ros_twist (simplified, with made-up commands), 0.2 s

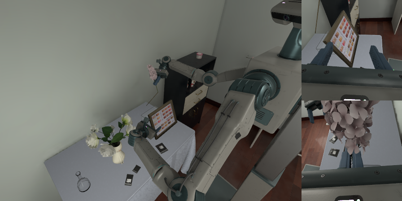R 705 147 1146, -27 78 -56, 96 25 -12, 3. L 457 361 1038, 35 -87 -34, -93 -29 -22, 78. Camera -69 803 1715, 64 -50 -58, -62 -78 0

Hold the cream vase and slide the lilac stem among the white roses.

right_twist: {linear: {x: 0.000, y: 0.000, z: 0.000}, angular: {x: 0.00, y: 0.00, z: 0.00}}
right_gripper: {position: 0.000}
left_twist: {linear: {x: -0.096, y: 0.190, z: -0.168}, angular: {x: -0.21, y: 0.14, z: 0.38}}
left_gripper: {position: 0.078}
